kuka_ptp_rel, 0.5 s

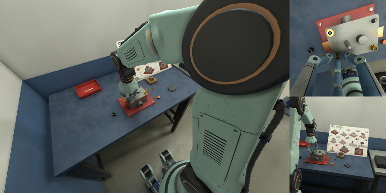R joints -5 3 109 -3 54 141, 408 27 94, 3 -2 -100, -70 -71 -1, 12, tips 0 -14 147, 12 7 147, -12 7 147. Torso joints 157. Camera 47 168 554, 55 -36 -76, -55 -84 0

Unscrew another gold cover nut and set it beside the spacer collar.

PTP_REL {A1 0.07, A2 0.05, A3 -0.11, A4 0.21, A5 0.09, A6 -62.45}
GRIP(14.4)
SET_thumb({thumb_x 0.0, thumb_y 20.9, thumb_z -13.8})
SET_index({index_x -25.3, index_y -15.2, index_z -20.8})
SET_middle({middle_x 25.3, middle_y -14.1, middle_z -19.9})
